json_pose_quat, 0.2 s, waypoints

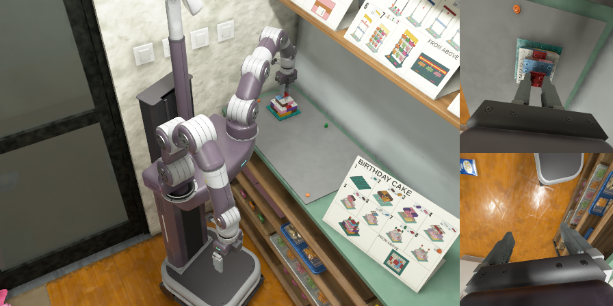R 325 -253 966, 0 0 -100, 0 100 0, 94. L -23 660 942, 0 0 -100, 40 92 0, 24. Base. Camera 821 -866 2231, -44 56 -70, 80 60 -2
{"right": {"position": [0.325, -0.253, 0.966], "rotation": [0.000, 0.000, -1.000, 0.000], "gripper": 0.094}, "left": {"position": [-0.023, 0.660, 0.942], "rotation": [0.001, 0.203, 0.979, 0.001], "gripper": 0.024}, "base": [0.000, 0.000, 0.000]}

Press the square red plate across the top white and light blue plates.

{"left": {"position": [-0.022, 0.659, 0.941], "rotation": [0.000, 0.203, 0.979, 0.002], "gripper": 0.013}}
